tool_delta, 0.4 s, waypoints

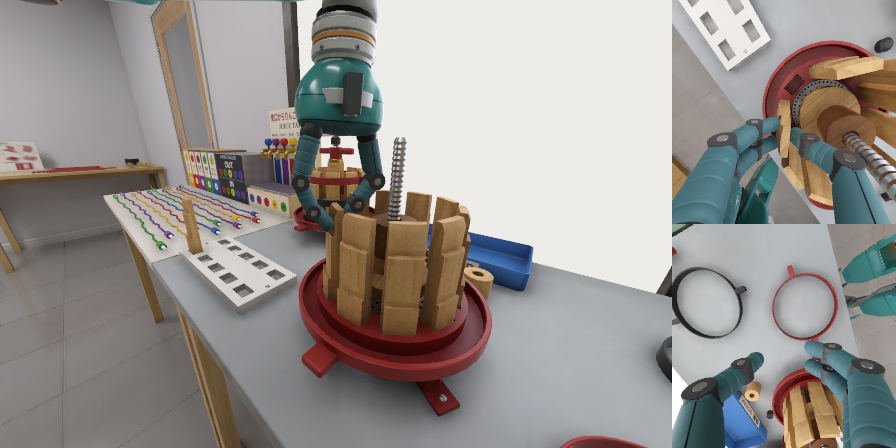R 254 40 90, 0 100 0, -88 0 -48, 44, tips 0 -31 145, 12 30 146, -12 30 147. L 0 78 251, -5 100 -1, 97 5 25, 8, tips 0 13 145, 12 -12 147, -12 -13 146. Base. Head 27 20. Camera 254, 0 34 94, 100 0 0

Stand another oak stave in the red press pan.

R500501500500500500501t500499500i500501500m500501499 L500500501500500500510t500504500i500496500m500497500 B500500500
